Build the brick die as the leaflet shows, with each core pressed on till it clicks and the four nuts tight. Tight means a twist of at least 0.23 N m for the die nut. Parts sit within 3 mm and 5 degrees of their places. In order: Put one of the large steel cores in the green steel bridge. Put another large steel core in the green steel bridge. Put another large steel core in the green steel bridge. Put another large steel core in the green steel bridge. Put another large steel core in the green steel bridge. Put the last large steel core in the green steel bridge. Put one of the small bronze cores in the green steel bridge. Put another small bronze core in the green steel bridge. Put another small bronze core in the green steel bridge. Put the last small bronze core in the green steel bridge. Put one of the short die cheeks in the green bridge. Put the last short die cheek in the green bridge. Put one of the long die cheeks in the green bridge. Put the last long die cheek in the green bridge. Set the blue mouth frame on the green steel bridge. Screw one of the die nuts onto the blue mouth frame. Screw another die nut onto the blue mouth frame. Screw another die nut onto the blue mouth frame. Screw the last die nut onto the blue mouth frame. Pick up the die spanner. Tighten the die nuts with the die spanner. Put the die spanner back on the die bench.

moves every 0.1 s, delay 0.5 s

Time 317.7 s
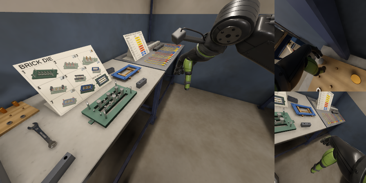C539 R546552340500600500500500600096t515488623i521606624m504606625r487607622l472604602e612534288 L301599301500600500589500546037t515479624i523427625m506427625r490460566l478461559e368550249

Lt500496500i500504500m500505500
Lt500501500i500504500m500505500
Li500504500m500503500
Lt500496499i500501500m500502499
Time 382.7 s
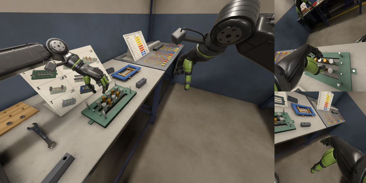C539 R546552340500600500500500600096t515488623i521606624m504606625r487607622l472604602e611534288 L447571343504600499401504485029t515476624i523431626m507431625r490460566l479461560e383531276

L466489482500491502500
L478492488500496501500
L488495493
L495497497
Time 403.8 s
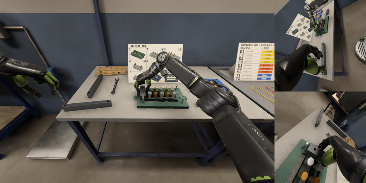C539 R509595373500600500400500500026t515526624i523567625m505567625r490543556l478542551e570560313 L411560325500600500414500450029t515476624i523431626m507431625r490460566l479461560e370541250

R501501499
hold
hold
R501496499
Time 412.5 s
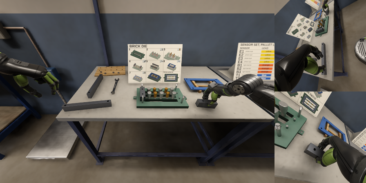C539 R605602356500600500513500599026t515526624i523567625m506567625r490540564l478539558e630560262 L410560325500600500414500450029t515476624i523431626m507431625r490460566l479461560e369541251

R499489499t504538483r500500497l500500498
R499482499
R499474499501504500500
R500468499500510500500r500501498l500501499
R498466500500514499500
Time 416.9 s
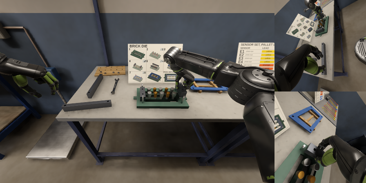C539 R568588373501600500600499500025t515526624i524566625m506566626r490543556l478541551e583539308 L410560325500600500414500450029t515476624i523431626m507431625r490460566l479461560e369541250

R500500499e497499501
R501501499e498500501
R500502499e499503501
R500502498t503539483i497480493m500479491e499502501
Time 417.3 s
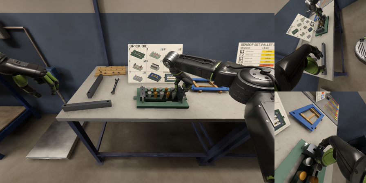C539 R568593373501600499600499501026t515526624i524566625m506566626r490543556l478541551e583538308 L410560325500600500414500450029t515476624i523431626m507431625r490460566l479461560e369541250

R501502498e499501501
R501503498e499503502
R501505499e499503501
R501505499499500501500
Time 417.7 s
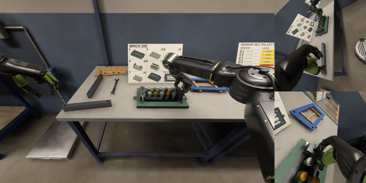C539 R568595373501600499600499501026t515526624i524566625m506566626r490543556l478541551e582539308 L410560325500600500414500450029t515476624i523431626m507431625r490460566l479461560e369541250

R501505499
hold
hold
R501497500500500500500
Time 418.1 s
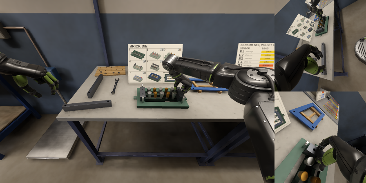C539 R568595373501600499600499501025t516526624i523566625m509566626r490543556l478541551e583539309 L410560325500600500414500450029t515476624i523431626m507431625r490460566l479461560e370541250

hold
hold
hold
R501496499
hold
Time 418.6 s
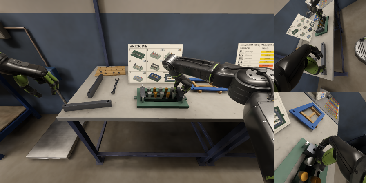C539 R569595373501600499600499500025t516526624i523566625m509566626r490543556l478541551e582539309 L411560326500600500414500450029t515476624i523431626m507431625r490460566l479461560e370541251

hold
hold
hold
hold
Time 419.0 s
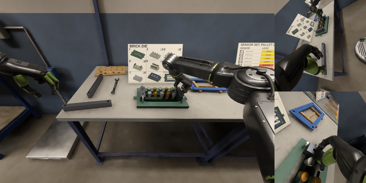C539 R568595373501600499600499500025t515526624i523566625m509566626r490543556l478541551e582539308 L410560325500600500414500450029t515476624i523431626m507431625r490460566l479461560e369541250

Rt505539482
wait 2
R501501499t502525492i499488497m497487495
R500505498t500504499i500498499m499498499
R500508498t500498500i500502500m501502500
Rt500497500i499504500m502504500
Rt500493500i499507500m501508500r500499501l500499501
Rt500492500i500510500m499509499r500499502l501498503
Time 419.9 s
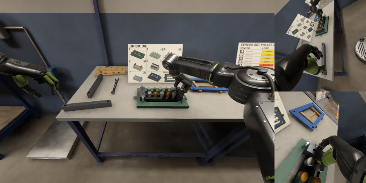C539 R568595373501600499600499500026t515525624i523566625m508566626r490543556l478541551e582539308 L410560325500600500414500450029t515476624i523431626m507431625r490460566l479461560e369541250

Rt500495500i500505500m499505499r500498506l501498505
Rt500499500m498501499r500499504l500500504
Rt500501500i500498500m498499500r500499507l500500503
hold
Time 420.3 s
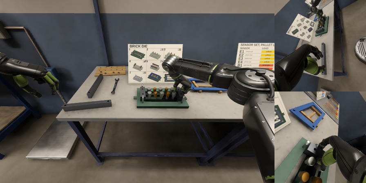C539 R568597373501600499600499500034t515522624i523571625m509571626r490543556l478541551e582540309 L410560325500600500414500450029t515476624i523431626m507431625r490460566l479461560e369541250

Rt500501500r500499503l500500502
R501499499r500500502
R501497499r500500501l500500502
R501494499
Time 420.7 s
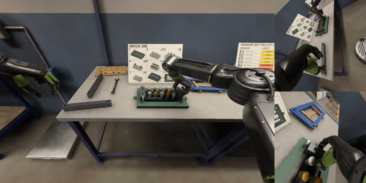C539 R568597373501600499600499500044t515517624i523576625m507576625r490541562l478540556e582540309 L410560325500600500414500450029t515476624i523431626m507431625r490460566l479461560e370541250

R501490499
R501484499
R501476499e497487498
R501467499e493476496
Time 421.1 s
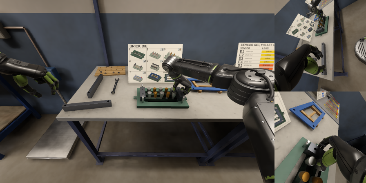C539 R568597373501600499600499500042t515518624i523575625m506576625r490540566l478540558e582540309 L410560325500600500414500450029t515476624i523431626m507431625r490460566l479461560e370541250

R501464499
R501471498
R501484498e495490499
R501493500e495493499
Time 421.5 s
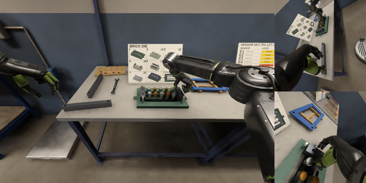C539 R568590373501600499600499500042t515518624i523575625m506576625r490540566l478540559e582536308 L410560325500600500414500450029t515476624i523431626m507431625r490460566l479461560e369541250

hold
hold
hold
hold
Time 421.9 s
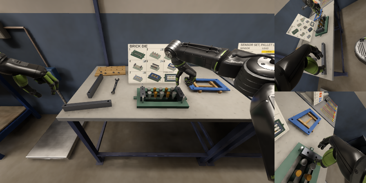C539 R568579373501600499600499500042t515518624i523575625m506576625r490540566l478540559e580529306 L410560325500600500414500450029t515476624i523431626m507431625r490460566l479461560e370541250

hold
R501500498
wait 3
Lt500502501i500496501m499502499
Lt500512502i498485502m499514490
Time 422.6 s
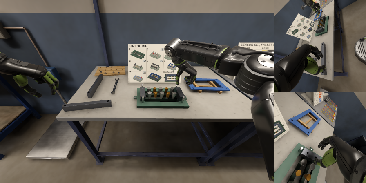C539 R568578373501600499600499500042t515518624i523575625m506576625r490540566l478540559e580528306 L410560325500600500414500450029t515476624i523431626m507431625r490460566l479461560e370541250

Lt500525501i496473501m499523472
Lt501531498i494471497m500522461
Lt501525497i494479496m501508465
Lm501502482
Li498495498m500502492
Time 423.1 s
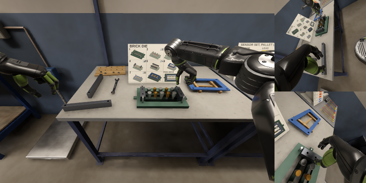C539 R568578373501600499600499500042t515518624i523575625m506576625r490540566l478540559e580528306 L410560325500600500414500450034t514479626i523425627m506436622r490460566l479461560e370541250

Lm500501495
hold
hold
hold
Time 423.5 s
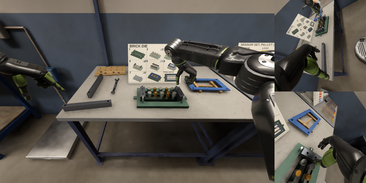C539 R568578373501600499600499500042t515518624i523575625m506576625r490540566l478540559e580528306 L410560325500600500414500450070t515511623i516396624m506455579r490460566l479461560e370541250

hold
Ri500501500
Rt500496501i500507501m499493497
Rt500486502i497517502m499479484
Rt500476500i495525500m499470464
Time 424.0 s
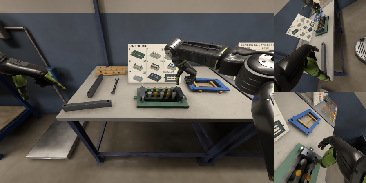C539 R568578373501600499600499500042t515518624i523575625m506576625r490540566l478540559e580528306 L410560325500600500414500450072t515512623i515394624m506456574r490460566l479461560e370541250

Rt500476498i494521498m500477458
Rt500484497i494512497
Rm501499486
Ri498502499m501500494
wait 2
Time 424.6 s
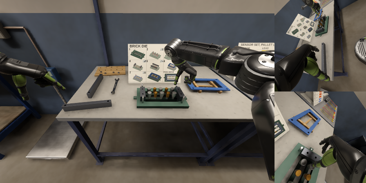C539 R568578373501600499600499500062t515495625i519600626m505545590r490540566l478540559e580528306 L410560325500600500414500450072t515512623i515394624m506456574r490460566l479461560e370541250

Rm500500499
hold
hold
hold
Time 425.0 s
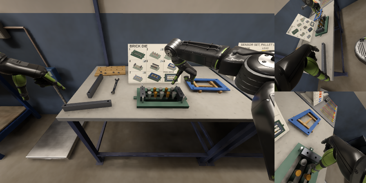C539 R568578373501600499600499500070t515488623i515603624m506544575r490540566l478540559e580528306 L410560325500600500414500450072t515512623i515394624m506456574r490460566l479461560e370541250

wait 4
R491498498500499500500t500505501i500494501 L502503504t500490502i500510502
R477497496500497501500t500511501i500488501 L503507511500499500500t500483502i500518502
R459497494501489502500t500515501i500489500e486488499 L503510516499492498500
R445498492503480504500t500513500i500494499e487483497 L503512518498485496500t500489500i500511500
R439498489504476504500t500512500i500492499e489488498 L503513518498480494500t499491500i499511500
R437499489504475505500t500513500i500489500e487494501 L503513520497476493500t499489500i499511500
R437499490504475505500t500513500i500488500e484496502 L503513520497474493500t500490500i500510500
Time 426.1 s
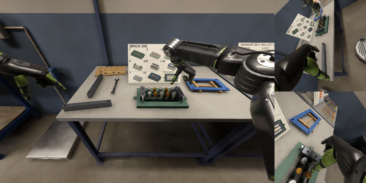C539 R563578372500600499600500502061t515493624i515596627m506544574r490540566l478540559e577528307 L411561328500600500414500449058t515503625i515404626m506456574r490460566l479461560e370541252

R436499491504474505500t500503500i500497500e482501504 L504514520497474493500t500492500
R436499491504475505500t501515498i501485498m500500498r500500498l501500499 L503516518497475493500t501499499i501506499
R435499490504475506500t500502500i500496500m499500500r499500500l501499501 L503517517497474493500t500499500i500501500
R436499491504475506500t500501500m500500501r500500501 L503518515497474493500t500497499i500505499
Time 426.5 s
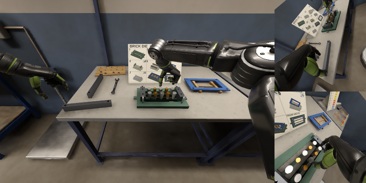C539 R537578369494600503593504535038t515510624i515584625m506544574r490540566l478540559e572522306 L412568337509600496432504427036t515489625i515420626m506456574r490460566l479461560e370541253

R437499491504475505500m500500501r500500501l500500501e475503503 L503519513497475493500t501489498i501510498m500500497r500500498l500500498
R436499491504474505500e472503502 L502521510498475493500t500498500i500499500m500499500r500500501l500501500
R436499491504475506500e472507502 L501521507498477494500m500500501r500500501l500500501
R436499491504475506500e472520506 L501521503498482495500i499493501r500500501l500500501
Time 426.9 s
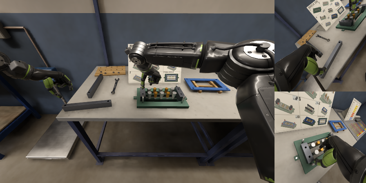C539 R507578365485599505572507569019t515523624i515571625m506544573r490540565l479539559e563523308 L414575345521598497466504406026t515483624i516427625m506457574r490460566l479461560e370542254

R436499492504474506500e470527507 L502519501498488497500
R437504493504475506500 L501516500499494499500t500501500
R440509493505476505500 L501511499500498500500
R454521494504478505500 L501505498
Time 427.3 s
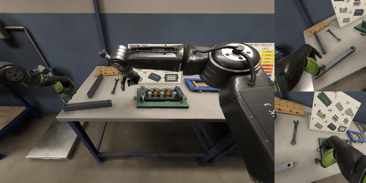C539 R478578361477597503541507591025t515519624i515574625m506544574r490540566l479539560e552525309 L415585350531595502503501400021t515479624i516428625m506456574r490460566l479461559e370543254

R471531496503482505500
R488530499502490503500
R498523500e500522502
R502512500501500501500e500515502
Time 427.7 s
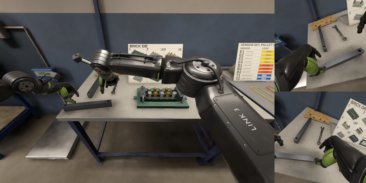C539 R450580358470595498503503600025t515519624i515574625m506544574r490540566l479539560e538535310 L415592351534594504514499401024t515480624i515426625m506457574r490460566l479461560e370545255

hold
R502498500
R502499500500500500500
hold
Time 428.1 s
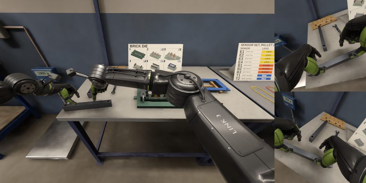C539 R441592357467594495485500599025t515519624i515574625m506544574r490540566l479539560e535546311 L415592351534594504514500401024t515480624i515426625m506457574r490460566l479461560e370545255

hold
R502503493 L502503495
R503507488 L502507490
R502510490 L502510492
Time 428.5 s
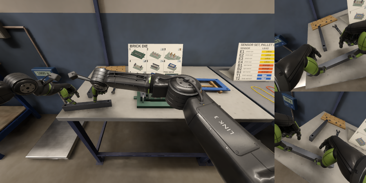C539 R442593357467594495485500599025t515519624i515574625m506544574r490540566l479539560e536547312 L415592351534594505514500401024t515480624i515426625m506457574r490460566l479461560e370545255

R501511496 L502511496
R501511499 L501511499
R502509500e500510500 L501510500
R502506499e499512501 L501506499
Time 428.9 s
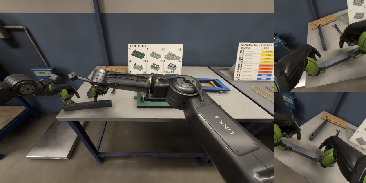C539 R442595354467594495485500599025t515519624i515574625m506544574r490540566l479539560e537548312 L415594349534594504514499401024t515480624i515426625m506457574r490460566l479461560e370546253

R501503499e498510500 L501502498e500501501
Re498504500 Le500502500
hold
hold
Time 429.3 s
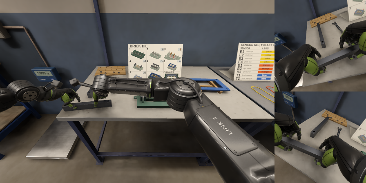C539 R442599354467594495485500599025t515519624i515574625m506544574r490540566l479539560e537550312 L415599349534594504514500401024t515480624i515426625m506457574r490460566l479461560e370547253

hold
Rt500506500i500495500 Lt500495500i500504500
hold
Ri500495500 Lt500495500i500504500
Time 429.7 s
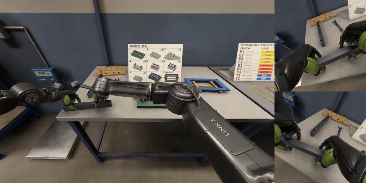C539 R442601354467594495485500599025t515519624i515574625m506544574r490540566l479539560e537554312 L415601348534594504514500401024t515480624i515426625m506457574r490460566l479461560e370548253

Rt500504500i500495500 Lt500496500i500504500
Rt500504500i500495500 Lt500496500i500504500
Rt500504500i500494500 Lt500496500i500504500
Rt500504500i500494500 Lt500496500i500504500
Rt500504500i500494500 Lt500496500i500504500
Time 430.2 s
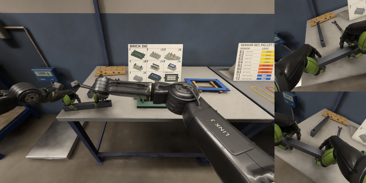C539 R442601354467594495485500599018t515524624i515570626m506544574r490540566l479539560e537554312 L415601348534594504514500401018t515476624i515429625m506457574r490460566l479461560e370548253

Rt500504500i500499499 Lt500496500i500505500
Rt500507498i501490497 Lt500501500i500505500
Rt502521492i504476490m500500497r500500497l500500498 Lt500493498i500507498
Rt504534484i507464482l501500497 Lt502477492i503521492m500500497r500500497l500500498
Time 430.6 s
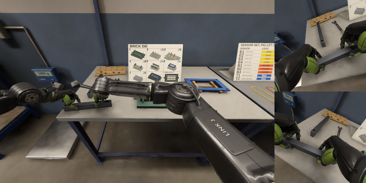C539 R442601354467594495485500599011t515528624i515565626m506544574r490540566l479539560e537554313 L415601348534594504514500401012t515472624i516433625m506457574r490460566l479461560e370548253

Rt505537482i508462479m500500497r500500497 Lt504464483i506533483l501500497
Rm500500497r500500497l501501497 Lt505461481i508535481m500500497r500500497
Rm500500497r500500497 L501498499t505461481i508536481m500500497r500500497l501499497
R501497498m500500497r500500497l500500498 L501497499m500500497r500500497
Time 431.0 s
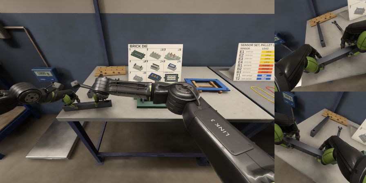C539 R442601354467594495485500599007t515531624i515562625m506544574r490540566l478539559e537554312 L415601348534594505514500401009t515470625i515437626m506457574r490460566l479461560e370548253

R501496498i508462479m500500497r500500497l500500498 L501496499m500500497r500500497l500500498
R501494499 L501494499m500500497r500500497l500500498
R501492499m500500497r500501497l500501498 L501492499
R501490498 L501490499m500500497r500499497l500499498
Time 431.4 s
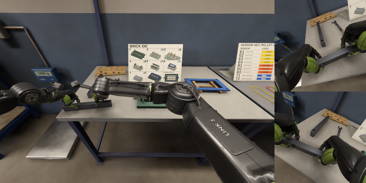C539 R442601354467594495485500599006t515532624i515562625m506544569r490540562l479540555e537554312 L415601348534594504514500401006t515468624i515438625m506456571r490460562l479461556e370548253

R502487498m500500497l500501498 L502487499
R502482498m500501498r500501499 L502481499i508536480m500500497l500499498
R503473499 L502472499
R506462499 L505461500m500499498r499499499l500499499
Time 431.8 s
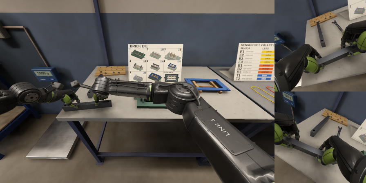C539 R442601353467594495485500599006t515532624i515562625m506544566r490540559l479540553e538554312 L416600348534594504514499401006t515468624i515438625m506456567r490460559l479460554e370548252

R512455501500501500500m500500499r499501499 L511455503500501499500
R525458505500502500500e515480501 L524458508500502499500
R539467510e527485503 L538467512500502500500r500498499
R548479515500501501500e537492503 L548479516501502501500e517475532
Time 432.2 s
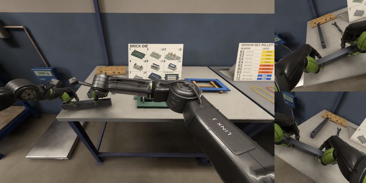C539 R442595353467594495485500599007t515532624i515562625m507545563r490542557l478541551e538551312 L416594348534594504514499401006t515468624i515438625m506456564r490459557l478459551e370547252

R552490515500502501500e540498502 L551489517501502501500e520477534
R552494514500502500500e540501500 L551494517500502500500e523480535
R551495514e539503498 L550495516e527482536
R550496514501501500500e537504496 L550496516501502500500e529486535
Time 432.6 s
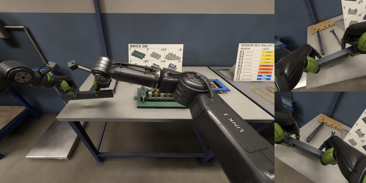C539 R452579357467594496488500599007t516532624i515562625m507545562r490542556l478541551e547543313 L426579352535594503512499401006t515468624i515438625m506455563r490458556l478458551e374540260

R551496515501502500500e536504494 L551495516e532488535
R551496515500502500500e534504493 L551495516501502500500e535489533
R551495515e532504491 L551495516501502499500e537491532
R551496514500502500500e531504490 L551496516501502499500e539494530
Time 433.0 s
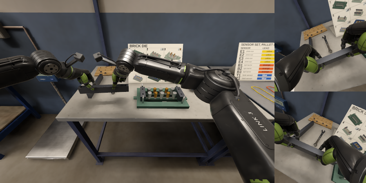C539 R474577363466594496490500600007t516532624i515562625m507545562r490542556l478541551e564543313 L447577360534594502510498400006t515468624i515438625m506455563r490457556l478458551e383530275

R551496514e529504489 L551496516501502500500e542496529
R551496514500502500500e526505489 L551495516e545498527
R550495515e523504489 L551495516501501500500e546501524
R550495515501501500500e521504489 L550496516501502500500e548504522
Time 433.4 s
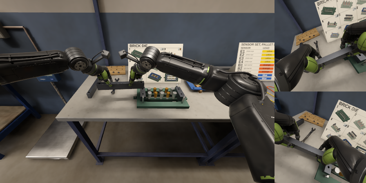C539 R496577371466594498493500600007t515532624i515562625m507545562r490542556l478541551e580545309 L469577368534594501507499400006t515468624i515438625m506455563r490457556l478458551e397525289

R550495515501502500500e519504489 L550496516501502499500e550506520
R549496514500502500500e515504491 L549495516501502499500e551509517
R546496513e512504492 L547495515501502500500e551512513
R540496512500501500500e508503494 L541497513e549514510
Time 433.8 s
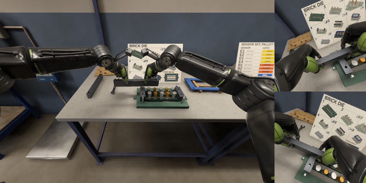C539 R518577378466594499496500600007t515532624i515562625m507545562r490542556l478541551e593547304 L491577376534594501504499400006t514468624i515438625m506455563r490457556l478458551e416524301

R532497510e505502497 L533498510501501500500e542514506
R520500506e502503499 L520500506e529511503
R509501502501500500500e501504500 L510501502e517508501
R501499499e499503501 L502500500e509506501
